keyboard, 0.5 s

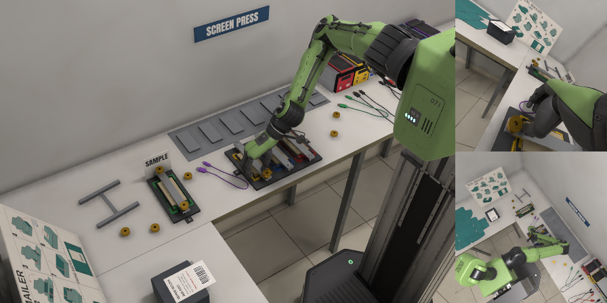R 88 1075 1009, -4 100 -1, -92 -4 -38, 33, tips 15 23 125, 24 72 126, 7 71 125, -10 40 66. Base. Camera 1128, 0 70 71, 100 1 0

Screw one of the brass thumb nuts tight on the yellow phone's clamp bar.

> d32 r10 s19 i1 q12 l1 thumb 0 -1 0
